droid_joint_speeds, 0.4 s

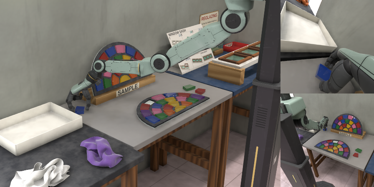R joints -11 49 36 18 -52 -30, 828 207 25, 0 0 -100, 83 55 0, 58, tips 19 18 149, 31 96 150, 8 95 150, -13 49 79. Torso joints 646. Base. Camera -467 1706 927, 48 -79 -39, -85 -52 1

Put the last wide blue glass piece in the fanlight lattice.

[0.00, 0.02, -0.05, 0.00, 0.03, -0.01, 0.74, 0.000, 0.007, 0.000, 0.000, -0.012, -0.002, 0.000, -0.012, -0.002, 0.000, 0.000, 0.000, 0.000, 0.000, 0.000, 0.000]
